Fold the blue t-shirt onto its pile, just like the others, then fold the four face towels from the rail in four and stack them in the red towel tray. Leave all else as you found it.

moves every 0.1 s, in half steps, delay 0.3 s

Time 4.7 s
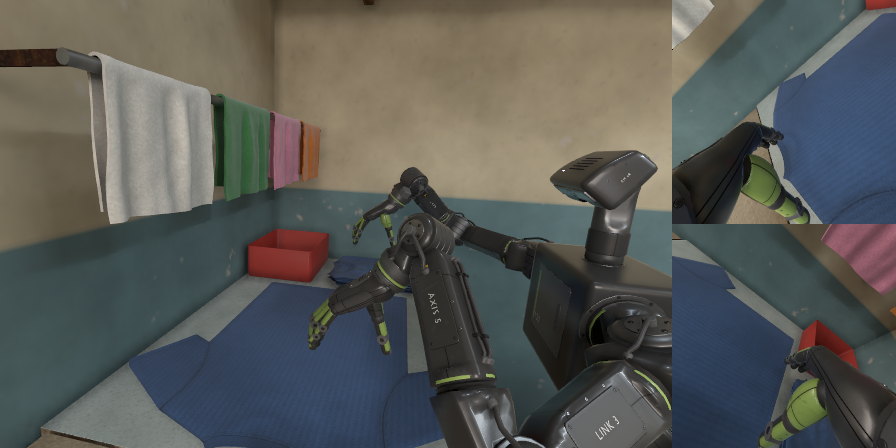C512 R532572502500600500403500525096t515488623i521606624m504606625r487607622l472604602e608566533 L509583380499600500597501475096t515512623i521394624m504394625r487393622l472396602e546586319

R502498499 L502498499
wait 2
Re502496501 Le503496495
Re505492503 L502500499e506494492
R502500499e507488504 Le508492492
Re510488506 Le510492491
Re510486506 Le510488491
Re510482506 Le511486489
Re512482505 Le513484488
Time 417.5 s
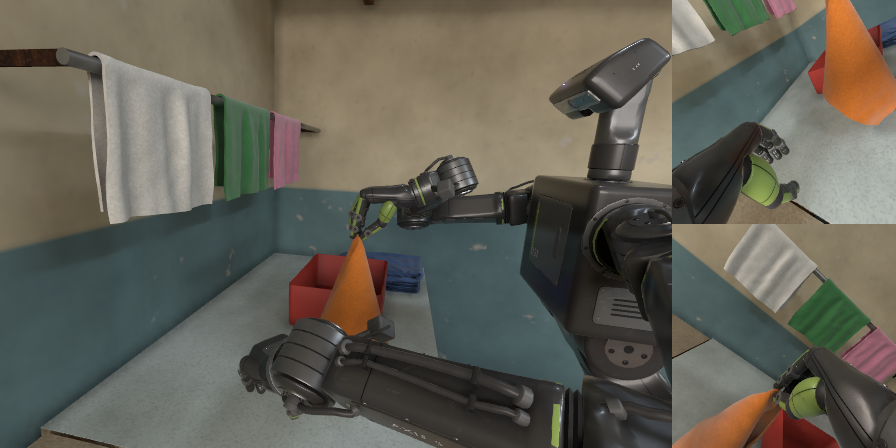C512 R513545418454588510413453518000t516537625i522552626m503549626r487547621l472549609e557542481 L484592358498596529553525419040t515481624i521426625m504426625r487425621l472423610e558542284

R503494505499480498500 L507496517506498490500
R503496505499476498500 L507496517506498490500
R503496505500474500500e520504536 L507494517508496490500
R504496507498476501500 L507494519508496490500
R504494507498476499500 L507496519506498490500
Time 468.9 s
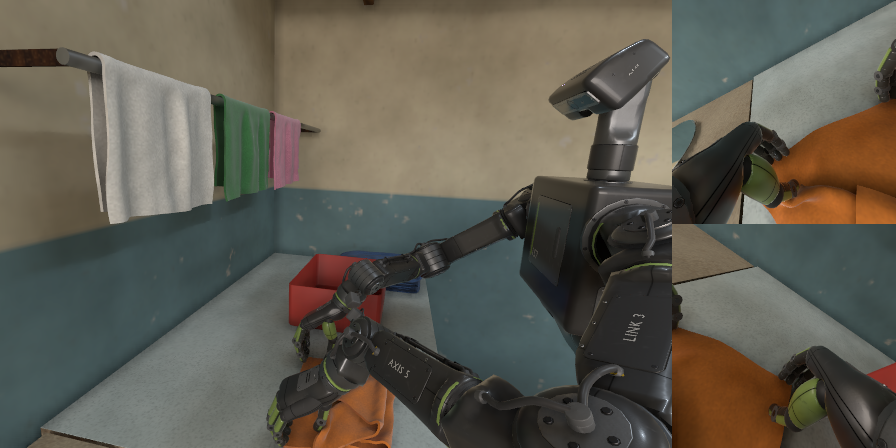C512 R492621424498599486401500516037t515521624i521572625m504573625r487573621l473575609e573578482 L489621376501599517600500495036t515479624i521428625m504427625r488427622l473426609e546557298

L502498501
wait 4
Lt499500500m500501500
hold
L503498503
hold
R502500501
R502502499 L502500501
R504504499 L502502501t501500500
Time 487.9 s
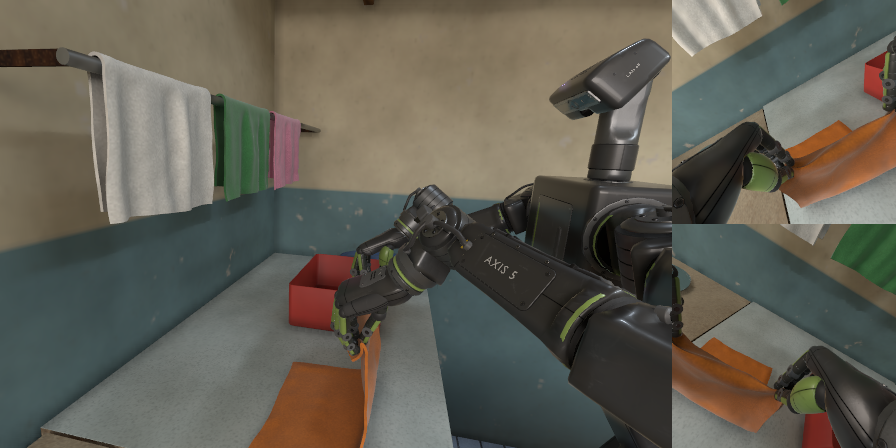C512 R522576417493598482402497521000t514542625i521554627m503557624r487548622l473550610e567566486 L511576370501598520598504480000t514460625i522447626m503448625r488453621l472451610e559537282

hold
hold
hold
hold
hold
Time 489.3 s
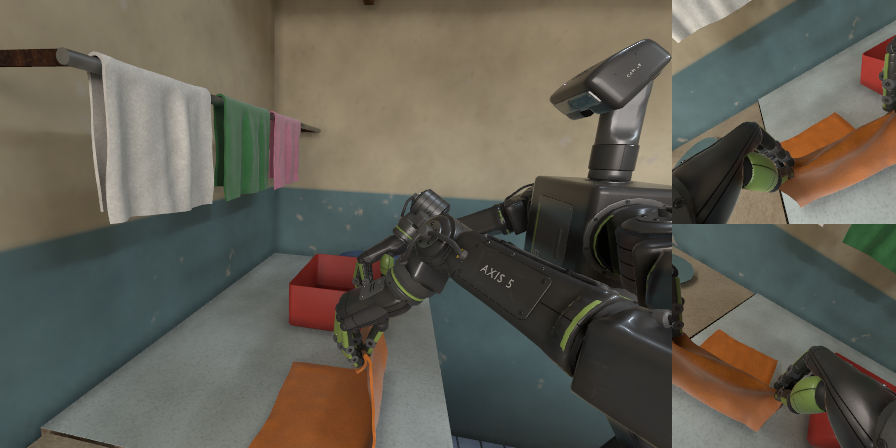C512 R520579417498598481402502520000t514542625i521554627m503557624r487548622l473550610e567566487 L510579370505598519598499480000t514460625i522447626m503448625r488453621l472451610e558537283

R460518505498500494500 L462518504497498495500
R462520506499500496500 L466520503498500494500
R466522505499500496500 L468520502499500496500
R468524504499500496500 L468522502499498496500
R468528504499500496500 L468526504499498496500
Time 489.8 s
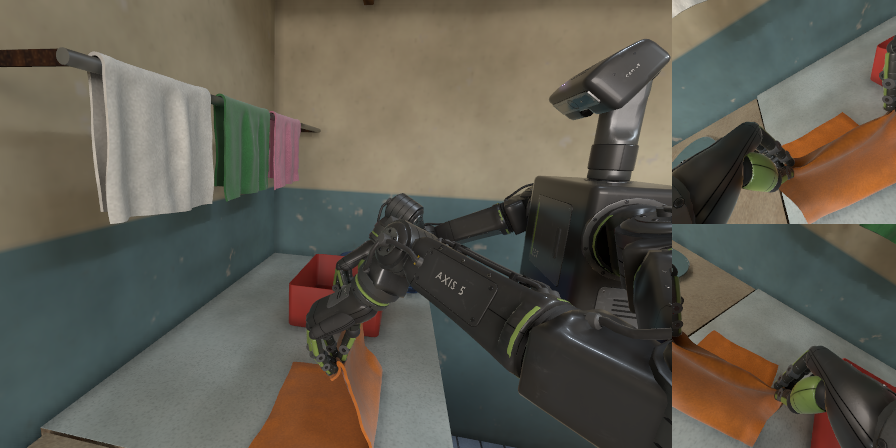C512 R510584418504598480402508520000t514542625i521554627m503557624r487548622l473550610e566566485 L500584370510598517598493480000t514460625i522447626m503448625r488453621l472451610e552540288

R469532506499500496500 L468530502499500496500
R471534506499500496500 L469534502499500496500
R472534503499500496500 L471534501499500496500
R474536503499500496500 L474536503
R476538504 L476536502499498498500
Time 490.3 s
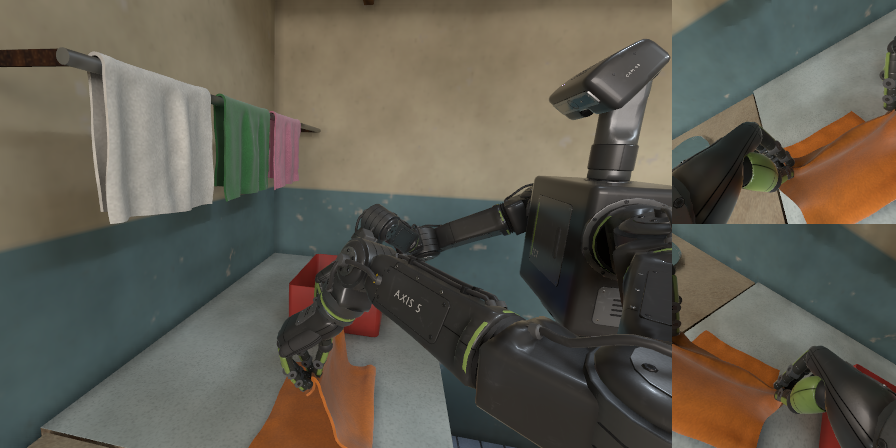C512 R500592419508598479403512519000t514542625i522554627m503557624r487548622l473550610e565567482 L491592370515598516597488481000t514460625i522447626m503448625r488453621l472451610e547544293

R478538504499500498500 L480538501
R480538503e497502488 L480538503498500499500
R483538505 L482540501
R485538506502500501500 L484538502499500502500
R488538503 L488536501e493510512
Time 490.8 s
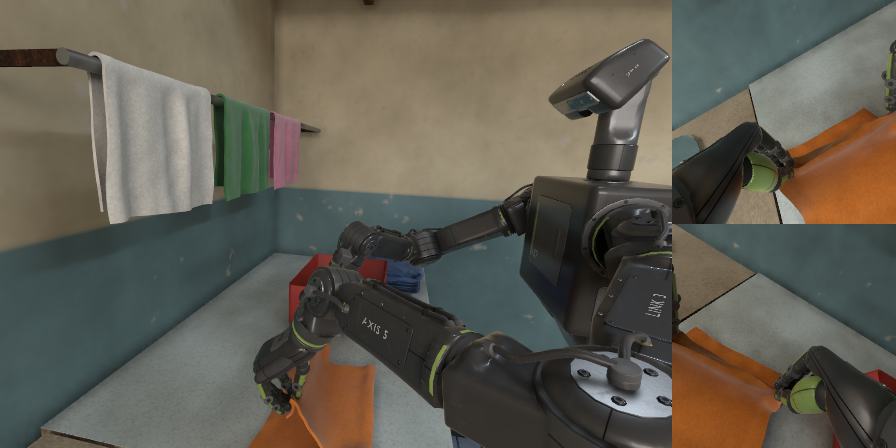C512 R493603419512597479403516519000t515543625i522554627m503557624r487548622l473550610e565569478 L483603371518597516597485481000t514460625i522448626m503448625r488453621l472451610e544548297

R490534503501500504500 L490532501499500502500
R495526503 L494524500
R497518503501500502500 L498518501499500502500
R501508502 L501508502
L502502499
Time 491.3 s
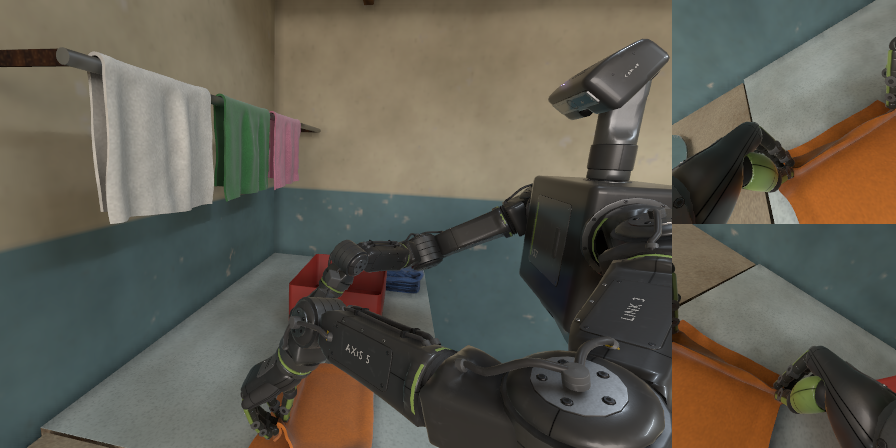C512 R489614419511597480403514519000t515543625i522554627m503557624r487548622l473550610e565571476 L479613371517597514597485481000t514460625i522448626m503448625r488453621l472451610e543551300

R503498503
hold
hold
R502500501 L502500501501500502500
R502504501501500504500 L502504501501500504500
R504508501502500506500 L503508503502500506500
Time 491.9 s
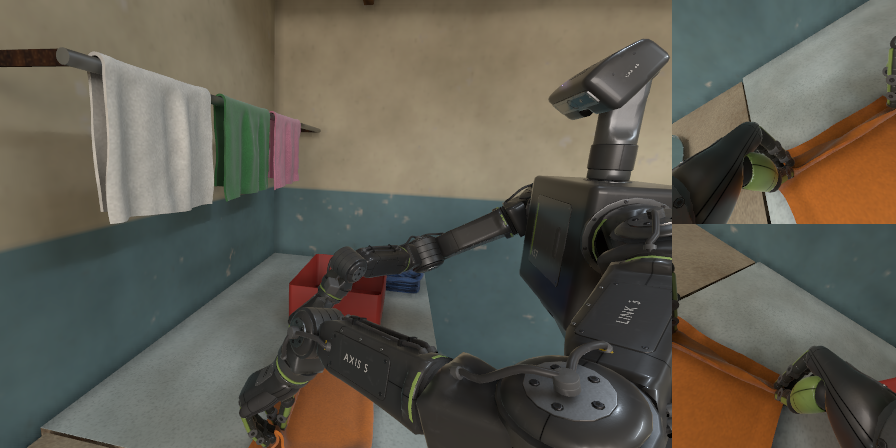C512 R488616419510597480403514519000t515543625i522554627m503557624r487548622l473550610e566572476 L478615371516598514597486481000t514460625i522448626m503448625r488453621l472451610e543552300

R505510503502500506500 L503508505502500506500
R503510503502500508500 L505510505502500506500
R502512501502500508500 L505512503502500508500
R504510501502500506500 L502510501502502508500
R502506501501500504500 L502506501
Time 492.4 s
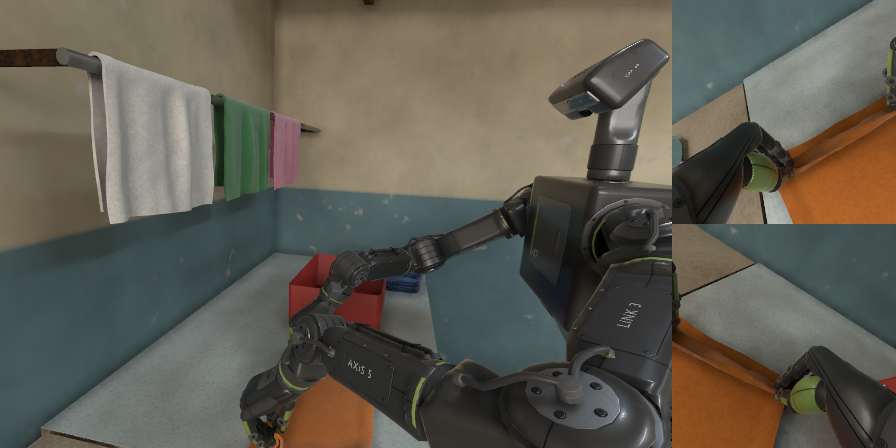C512 R488618420506598481402510519000t515543625i522554627m503557624r487548622l473550610e567574476 L478618371513598515598490481000t514460625i522448626m503448625r488453621l472451610e544554300

hold
hold
hold
R499502504501500502500t505532483i497478490m501494497r500502500l499502500 L499500502499498502500t505467483i497521490m501507496r500498501l500498500
R497502505t502512493i499494497m501503499r500508500l497510501 L497500503t502487493i499505497m501496499r499488501l499491501
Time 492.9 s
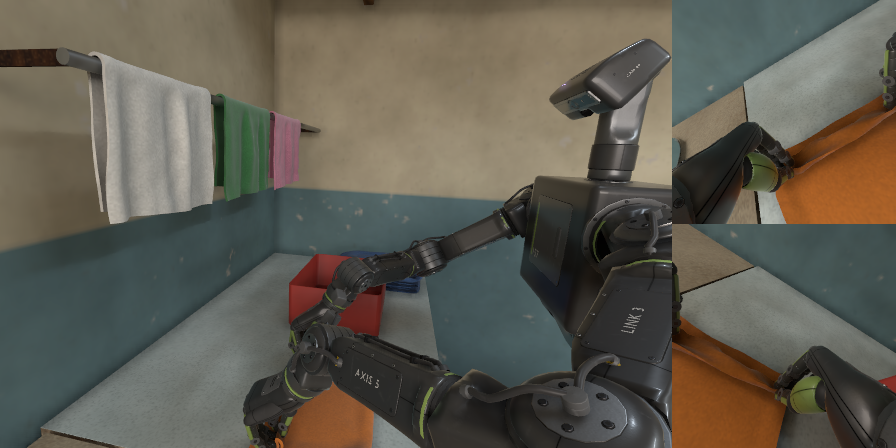C512 R488620419502598482402506519000t515543625i522554627m503557624r487548622l473550610e568575477 L479620372509598517598494480000t514460625i522448626m503448625r488453621l472451610e544555300

R497504505501502502500t500488499i499511499m500512501r500518501l499519501 L496498501501500502500t501511499i499487499m501488500r499479501l499479501
R497502503t500479500i499517499m500515501r500520501l501517500 L496498501501500502500t500519500i499481499m500483501r500478500l500479500
R496500501501500502500t501476501i499518499m500514502r501513500l501511499 L497498503t500522501i499480499m500483501r501487499l501487499
R496496501t500480500i499511499m500506500r500509499l502506499 L497498505501500504500i500489500m500490501r501493499l502493499
R498496501501500504500t500494500i499503499m500501500l501505499 L497496505t500504500i500498500m500497500l501496499
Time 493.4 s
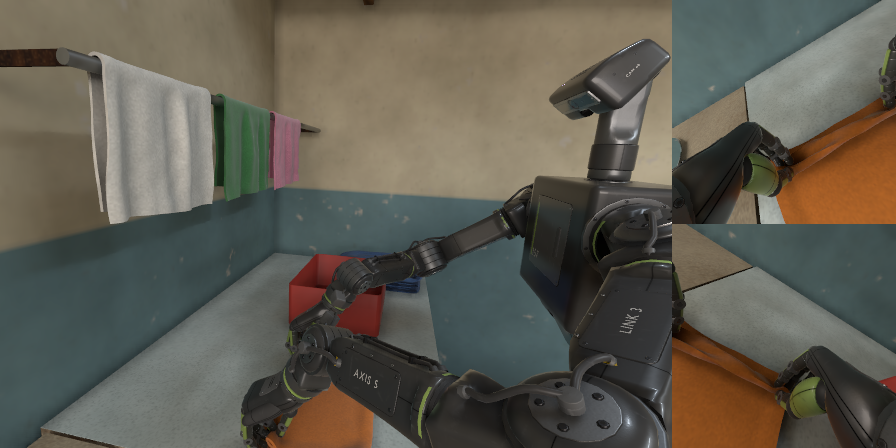C512 R487621420501598482402504520016t515534623i521563626m504567625r487564623l471567611e568575476 L477620372507598516598496481016t515468624i521437625m504436625r487434622l471433611e544555300

R498496501t500501500 L499496502499500502500t500499500
R499498502i500499500r500501500 L497496503499500502500
R497498503501500502500t500503500 L497498503
R497498503499500504500 L497498503501500502500t500499500
R497498503 L497498503
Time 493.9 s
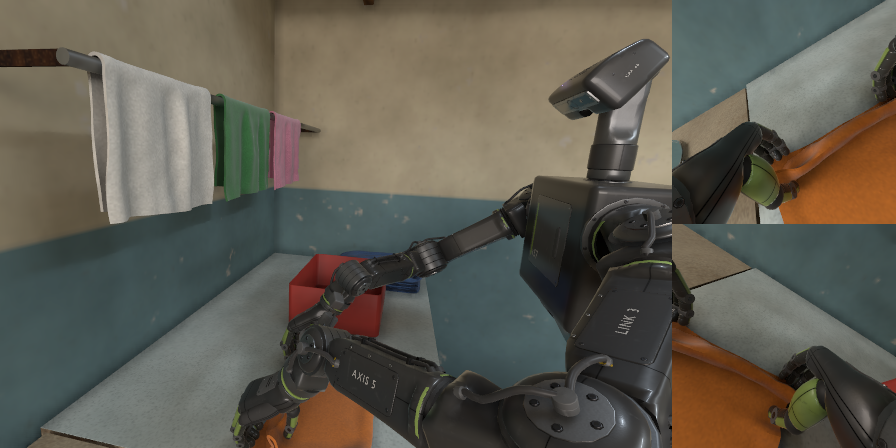C512 R485621420499599483402502520038t515520624i520573625m504573625r487573622l473574609e568575476 L476620372505599516598498481037t515480624i521428625m504427625r488427621l473425609e544556301

R497498503501500502500 L496498501501500502500
R496498501501500502500 L496498501501500504500
hold
hold
hold
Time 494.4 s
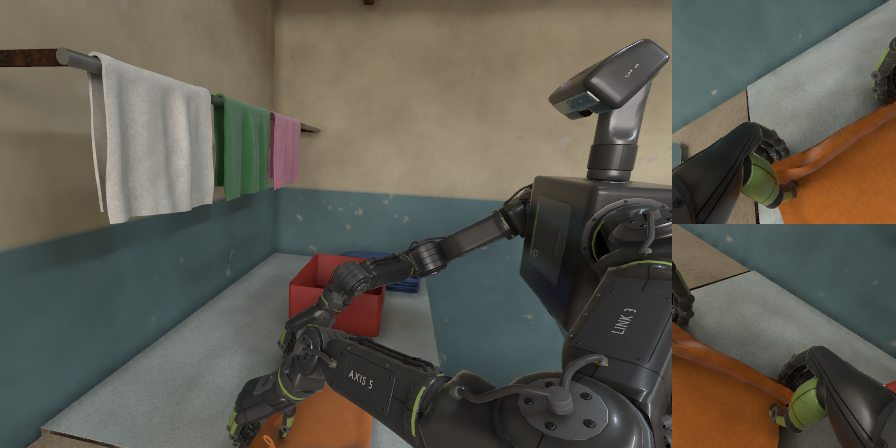C512 R484621420497599483402500520037t515521624i521572625m504573625r487573622l473574609e568575476 L474620372503599517598500481037t515479624i521428625m504427625r488427621l473425609e544556301

R503492503 L501492502
R501484504 L501486502
R497476503 L499476502
R497470503 L498472501
R501466504 L498466499
R503464505e492482508 L499464498
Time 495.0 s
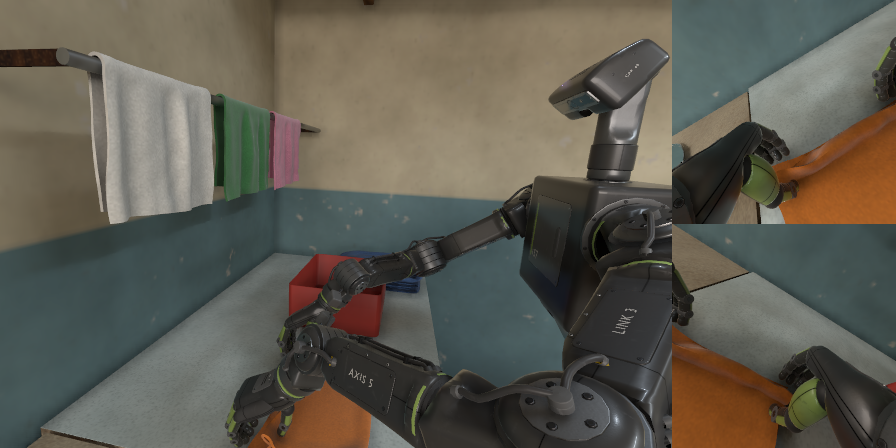C512 R483618421497599483402500520037t515521624i521572625m504573625r487573622l473574609e567574476 L473618373503598517598500481037t515479624i521428625m504427625r488427621l473425609e544555301

R503462505e490480509 L502462499
R503462505 L502462499
R502464506 L501466498
R503468505 L501468496
R503476505 L503474497e496482499
